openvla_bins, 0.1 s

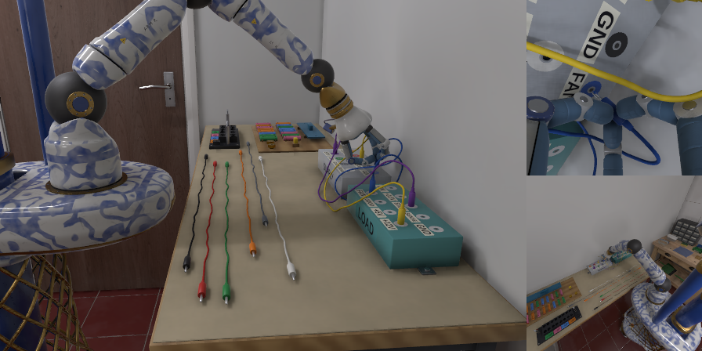R 277 -39 1012, 62 73 28, 78 -61 -13, 7, tips 0 -10 129, 11 5 132, -12 5 132. Base. Camera 1215, 0 -95 -31

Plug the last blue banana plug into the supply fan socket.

128 129 129 128 128 128 0 128 128 128 128 128 128 128 128 128 128 128 128
